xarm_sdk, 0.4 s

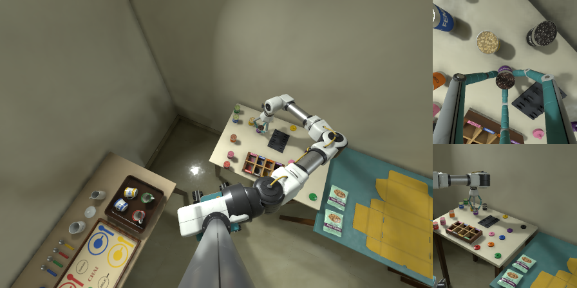R 477 -472 66, 0 0 -100, -52 -86 0, 39, tips 0 -25 199, 23 13 199, -23 14 200. Base. Camera 36 -26 1142, 35 -9 -93, -25 -97 -1
arm.set_servo_cartesian([477.1, -472.1, 65.7, -179.9, 0.0, -31.2])
arm.set_gripper_position(191)
arm.move_thumb(0.0, -24.6, 198.9)
arm.move_index(23.2, 13.5, 199.2)
arm.move_middle(-22.9, 13.8, 199.6)
base.move(0.0, 0.0, 0.0)

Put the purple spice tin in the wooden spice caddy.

arm.set_servo_cartesian([376.2, -477.6, 101.4, -179.9, 0.1, -31.2])
arm.set_gripper_position(118)
arm.move_thumb(0.0, -11.3, 195.7)
arm.move_index(6.0, 3.7, 193.7)
arm.move_middle(-4.7, 2.7, 193.9)
base.move(0.2, -0.2, 0.0)
